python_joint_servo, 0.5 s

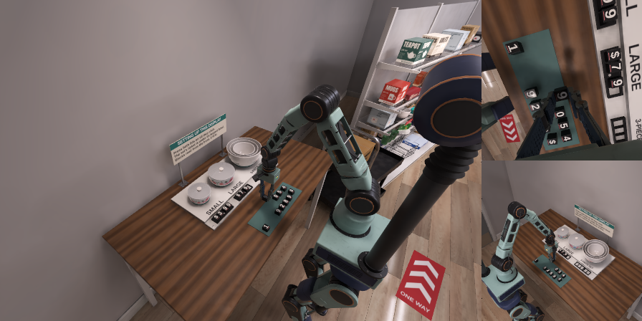R joints -11 31 -18 124 20 28 -113, 419 -36 78, 0 0 -100, 100 0 0, 29. Torso joints 406. Base. Camera 50 694 944, 46 -63 -62, -81 -59 1
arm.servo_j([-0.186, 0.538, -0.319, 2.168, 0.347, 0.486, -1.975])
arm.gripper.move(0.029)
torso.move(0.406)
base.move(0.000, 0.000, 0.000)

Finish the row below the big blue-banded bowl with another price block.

arm.servo_j([-0.103, 0.747, -0.332, 1.731, 0.334, 0.724, -1.974])
arm.gripper.move(0.025)
